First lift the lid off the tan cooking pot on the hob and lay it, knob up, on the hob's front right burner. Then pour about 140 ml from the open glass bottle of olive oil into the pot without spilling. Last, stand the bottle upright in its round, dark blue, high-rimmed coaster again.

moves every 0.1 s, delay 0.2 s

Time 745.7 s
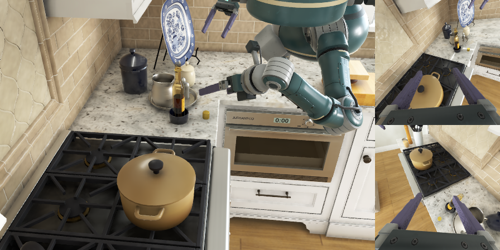C534 R525633599455568442422502563080e600616650 L519628476449555567585522547080e594627444

hold
R500502500 L500502500
R500507500e500507500 L500507500e500507500
R500514500e500515500 L500514500e500515500
R500521500e500521500 L500521500e500521500
R500527500e502524499 L500526500e501524501
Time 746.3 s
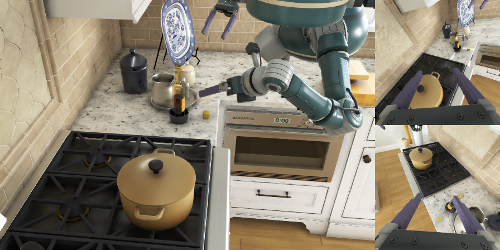C534 R525636599455568442422502563080e600619650 L519631476449555567585522547080e594630444

R500527500e502524499 L500527500e501524501
R500523500e501522500 L500524500e501523501
R500520500e500521500 L500521500e500521500
R500521500e500521500 L500521500e500521500
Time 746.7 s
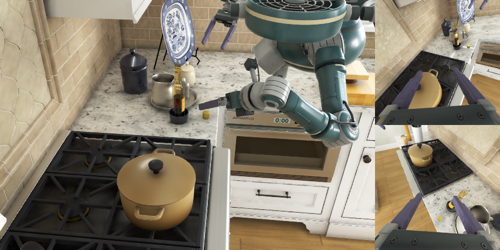C534 R525646599455568442422502563080e600626649 L519640476449555567585522547080e595638445

R500522500e500521500 L500521500e500521500
R500521500e500521500 L500521500e500521500
R500520500e500520500 L500520500e500520499
R500520500e500521500 L500520500e500520499
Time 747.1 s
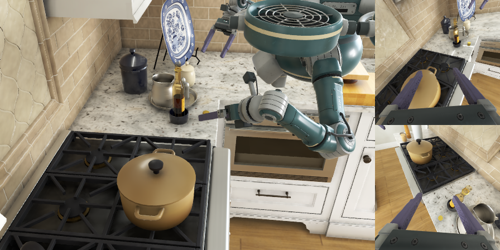C534 R525656599455568442422502563080e600637649 L519650476449555567585522547080e595649445

R500520500e500521500 L500520500e499521499
R500520500e499521500 L500520500e499522500
R500517500e499520501 L500517500e498520499
R500511500e498515501 L500511500e498514498
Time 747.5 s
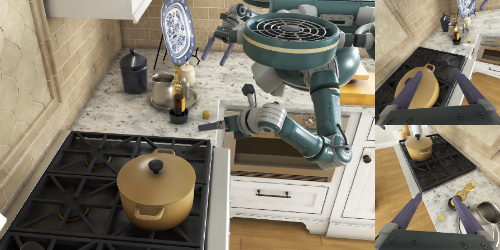C534 R525664599455568442422502563080e600646649 L519658476449555567585522547080e594657445

hold
R500501500
hold
hold
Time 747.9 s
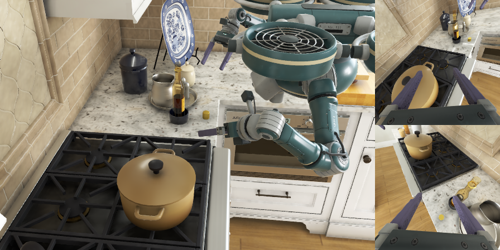C534 R525666599455568442422502563080e600649650 L519661476449555567585522547080e594661444

hold
R502501508501499499500 L496502498500497499500
R505502518502499499500 L490504496500494497500
R508504531504499498500 L484506493500490496500
R510505539505498497500 L479507490500487494500
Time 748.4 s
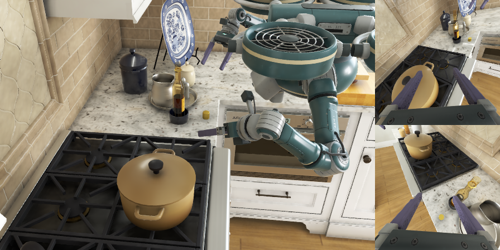C534 R526667601456569443422502562080e601648650 L518661475448555565584521550080e594660444

R510505541506497497500 L475508489500484493500
R509505537505498498500 L473509488500483493497
R507504528504499498500 L473509488500482493500
R505502519503499498500 L473509488500482493500
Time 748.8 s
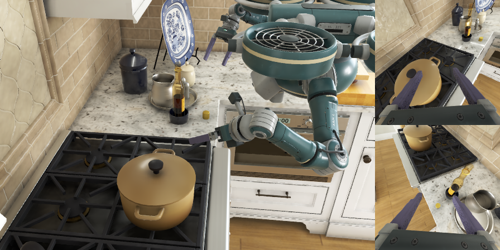C534 R530668616460574446420501560080e605646651 L509664472442560555575514565080e591657442

R502501510 L473509488500482493500
L474509487501483493500
L474509487500483493500
R500500500 L474508488500483493500
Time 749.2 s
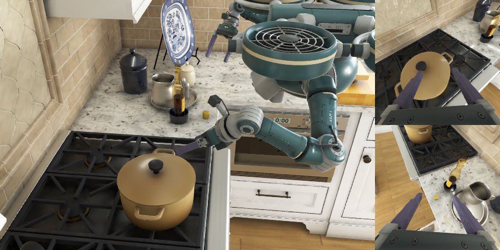C534 R532669623462576448419500559080e605645651 L498668467437566540558506581077e586650439

L478507489500485494500
L482506489500487495500
L487505493500490497500
L491503496500494498500
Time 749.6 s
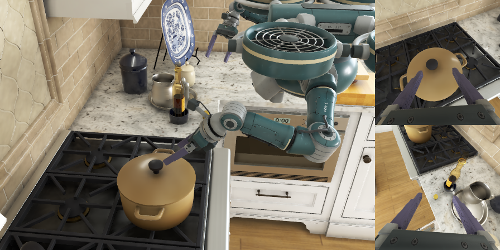C534 R532669623462577448419500559080e605645651 L489671463436572528541502591077e581641438

L496502498500497499500
L498500499
hold
hold
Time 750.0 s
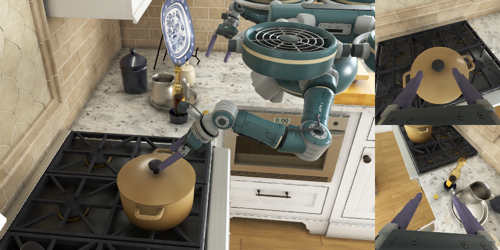C534 R532669623462577448419500559080e605645651 L485673460436574521532500595077e577642439

L494507502500500499494
L487514504500500499486
L481520507
L479524508500500501483
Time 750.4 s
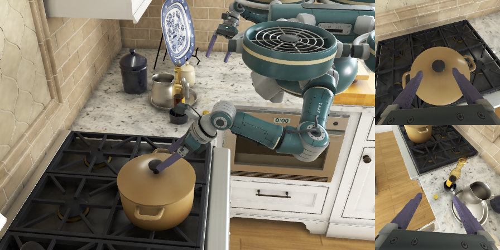C534 R532669623462577448419500559080e605645651 L484674461437575521532500595077e576643440

L482520507
L488514504
L494507501
L497504501
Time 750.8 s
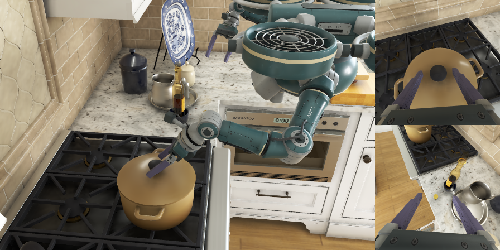C534 R532669623462577448419500559080e605645651 L476683464436574521532500595077e568651446

hold
L499501500500500499460
L499500500500500499460
L499500500500500500460
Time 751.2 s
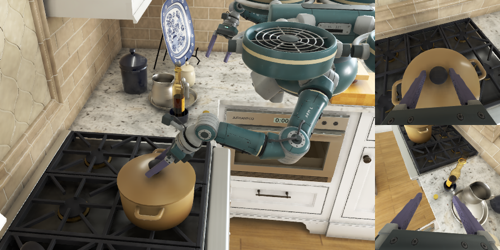C534 R532669623462577448419500559080e605645651 L475684464436574521532500595056e567651447

L500500498500499501460
L500500499500499500490
L500500499500499500490
L500500499500500500490
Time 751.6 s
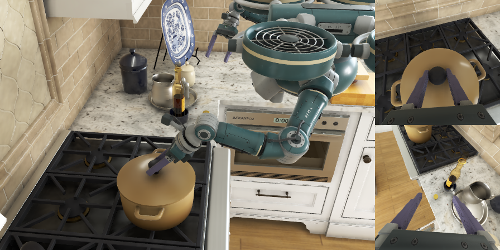C534 R532669623462577448419500559080e605645651 L475684464437574521532500595043e567651447

hold
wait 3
L500491499
L500482501
L500474513500501501500
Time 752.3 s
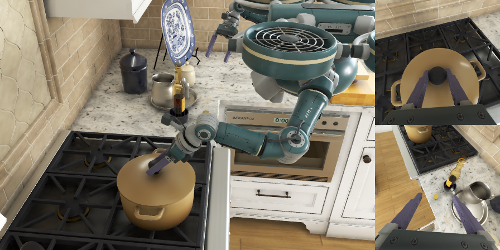C534 R532669623462577448419500559080e605645651 L475684464437575521532500595043e567651447

L500473527500502502500
L504480543500504502500
L505488553501505501500
L505494558501505501500
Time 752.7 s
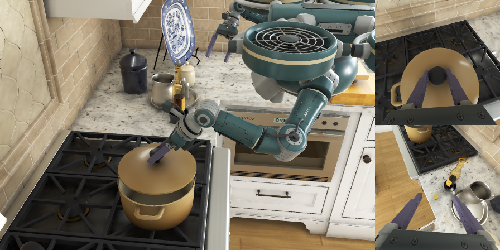C534 R532669623462577448419500559080e605645651 L476677474438575522534501594043e564650448

L505496558501505501500
L506496558501506501500
L506496557501506500500
L506497558501506500500
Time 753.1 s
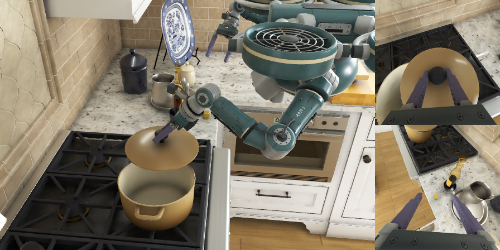C534 R532669623462577448419500559080e605645651 L479676498439575526540500592043e558654455

L506496558500505501500
L506496558500505501500
L506499555501505501500
L505512546501505500500
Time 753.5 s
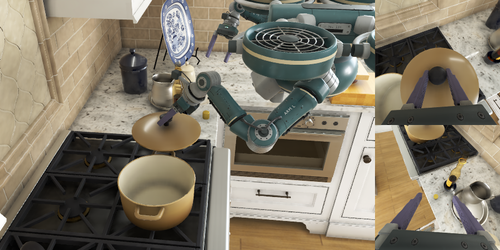C534 R532669623462577448419500559080e605645651 L481676519440575529545501589043e552656464

L504526532501504500500
L502538516
L501543505
L500544496
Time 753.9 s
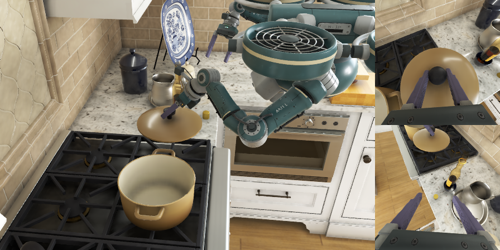C534 R532669623462577448419500559080e605645651 L483686537442574534550500586043e549661475

L500541491
L499534484
L498527479
L497520477
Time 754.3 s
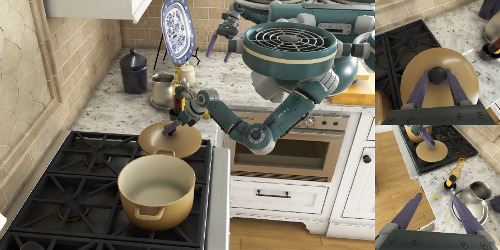C534 R532669623462577448419500559080e605645651 L483702535442574534550500586043e553667475

L497516480
L498510488
L500506495
L500501498
